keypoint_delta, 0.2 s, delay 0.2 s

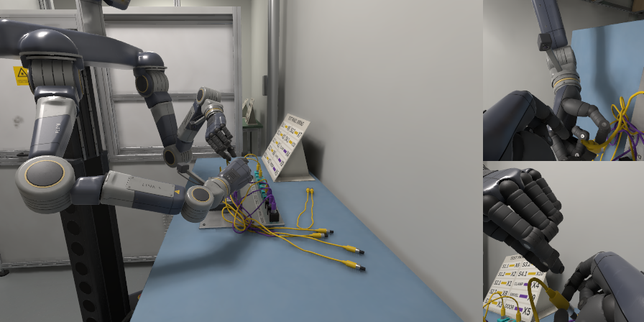R -15 254 798, 11 37 92, 72 -67 18, 3, tips 18 33 107, 19 57 108, 7 45 63, -10 43 55, -22 42 50. L -38 197 794, 60 77 -21, 34 0 94, 12, tips 15 -27 125, 15 -66 126, 7 -44 74, -10 -41 66, -21 -39 59. Base. Camera 405, 0 26 96, 100 1 0

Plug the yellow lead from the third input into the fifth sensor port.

R500500500503497501497503499t501504498i501493496m500500500r500500500l500500500 L491512502513491506518485495t500500500i500500500m500500500l500500500 B500500500
